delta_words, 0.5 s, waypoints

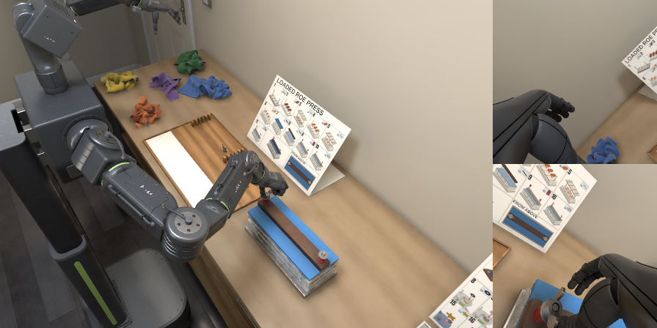R 85 898 754, 0 100 0, 94 0 33, 35, tips 12 15 105, 20 62 105, 5 62 105, -8 33 56, -18 33 50. L -300 630 1355, 18 98 9, -87 20 -46, 81, tips 13 10 103, 18 -89 104, 3 -90 105, -11 -90 102, -24 -88 86. Base. Camera 1082, 0 71 70, 100 0 0

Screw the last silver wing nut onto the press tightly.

R left 2 up 25 away 5 close 2t500502500i500500500m500499500r500500500l500499500 L right 0 B500500500
